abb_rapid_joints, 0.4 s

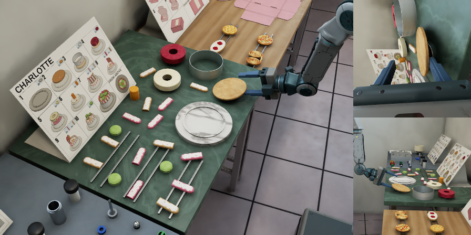R joints 23 46 -7 125 -32 -64 -80, 615 -188 65, 94 1 -33, -33 0 -94, 69. Torso joints 537. Base. Camera 413 898 1065, 27 -62 -74, -92 -39 -1
MoveAbsJ [22.8,45.5,-7.0,124.8,-31.8,-64.4,-79.6], vmax, fine, tool0;
g_MoveTo 69.4;
Set_torso [537.4];
Set_base [0.0,0.0,0.0];

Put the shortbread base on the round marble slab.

MoveAbsJ [21.2,42.2,-7.5,123.1,-34.0,-52.7,-75.6], vmax, fine, tool0;
g_MoveTo 60.0;
